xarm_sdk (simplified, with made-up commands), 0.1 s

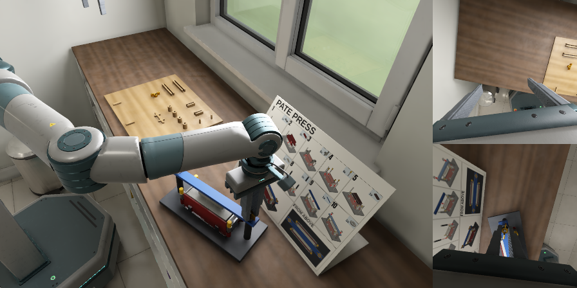R 333 -886 134, -1 0 -100, -94 34 0, 17. L 675 257 292, 0 0 -100, 0 -100 0, 128. Base. Camera -72 -1119 795, 56 48 -68, 65 -76 0
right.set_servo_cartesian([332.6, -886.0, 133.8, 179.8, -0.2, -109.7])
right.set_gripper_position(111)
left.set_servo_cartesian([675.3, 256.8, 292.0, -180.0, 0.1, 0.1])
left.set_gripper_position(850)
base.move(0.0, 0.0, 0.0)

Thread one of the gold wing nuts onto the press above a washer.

right.set_servo_cartesian([333.8, -885.7, 131.5, 180.2, -0.3, -147.7])
right.set_gripper_position(0)
left.set_servo_cartesian([675.6, 256.6, 291.8, -180.0, 0.1, 0.1])
